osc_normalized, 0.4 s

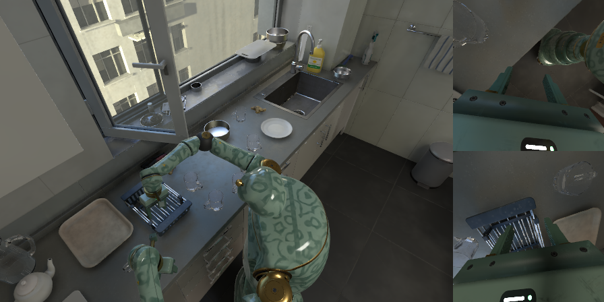R 540 -89 189, 10 12 -99, 62 77 15, 63. L 441 147 175, -7 -21 -97, -100 2 7, 64. Base. Camera 156 469 1137, 8 -70 -71, -100 -8 -3

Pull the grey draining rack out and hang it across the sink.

[0.328, -0.399, -0.077, 0.152, -0.068, -0.671, -0.15, 0.118, -0.500, -0.024, -0.036, -0.021, -0.278, -0.15, 0.000, 0.000, 0.000]
